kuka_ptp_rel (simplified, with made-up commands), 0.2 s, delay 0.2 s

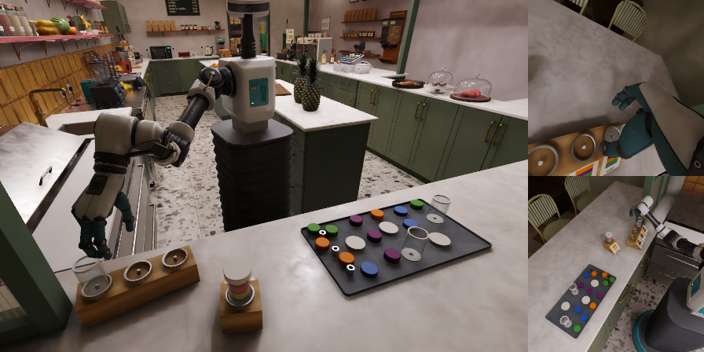R joints 46 42 73 17 -89 23, 535 -596 208, 0 0 -100, 75 -66 0, 64, tips 15 7 124, 24 86 126, 6 86 125, -10 40 66, -21 39 59. Torso joints 429. Base. Camera 1053 -527 580, -77 42 -48, 49 87 -2

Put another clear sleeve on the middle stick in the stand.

SET_base({forward 0.0, left 0.0, turn_left 4.19})
